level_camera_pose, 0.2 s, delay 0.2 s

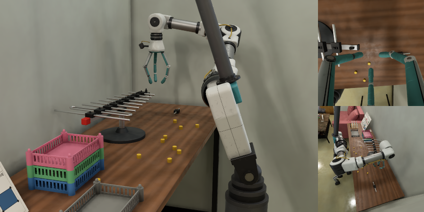R -15 395 2092, -1 100 0, 80 1 60, 51, tips 0 -32 200, 27 16 199, -28 16 199. Base. Camera 597, 0 24 97, 100 0 0
R496599773499600500580501560051t500500500i500500500m500500500 B500500500

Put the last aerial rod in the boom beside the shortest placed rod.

R513612795500600500599500512051
